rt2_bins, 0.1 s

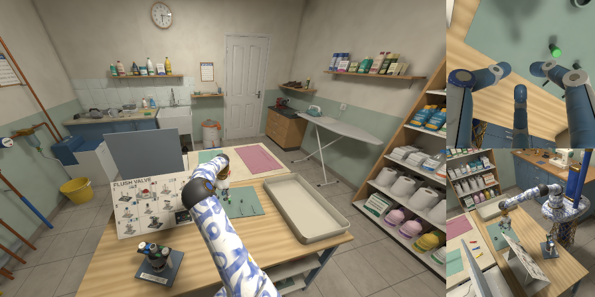R 612 -19 947, 0 0 -100, -2 -100 0, 28, tips 0 -22 146, 19 11 147, -19 11 146. Base. Camera 27 128 1624, 83 -22 -51, -25 -97 0

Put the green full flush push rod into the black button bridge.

0 136 114 120 128 128 132 205 128 128 128 128 128 128 128 128 128 128 128 128
